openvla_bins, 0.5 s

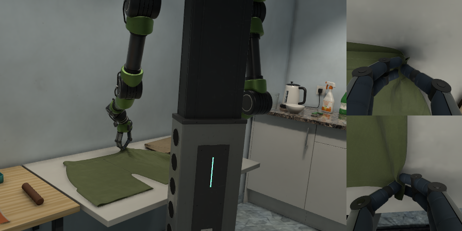R 113 221 1704, -7 98 20, 69 -10 72, 0, tips 0 -12 144, 12 0 145, -12 1 145. L -271 173 1916, -6 98 20, 69 -10 72, 0, tips 0 3 143, 12 -12 146, -12 -13 146. Base. Camera 605, 6 -98 -20

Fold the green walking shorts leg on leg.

118 93 107 128 128 128 0 128 128 128 128 128 128 128 128 128 122 109 117 128 128 128 0 128 128 128 128 128 128 128 128 128 128 128 128
